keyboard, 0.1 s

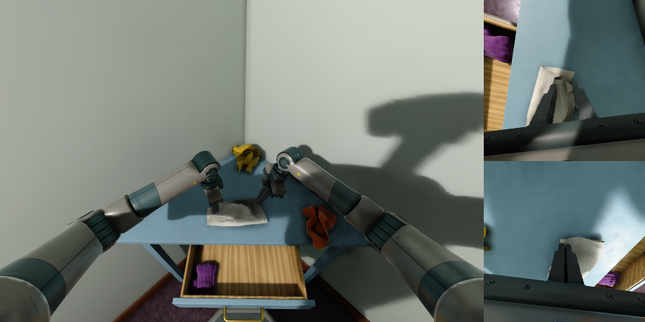R 73 755 443, -34 94 -5, 16 0 -99, 2. L -113 751 415, -1 100 0, -42 0 91, 33. Base. Head 0 49. Camera 1597, 0 75 66, 100 0 0

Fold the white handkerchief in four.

R> z2 L> d1 f3 q2
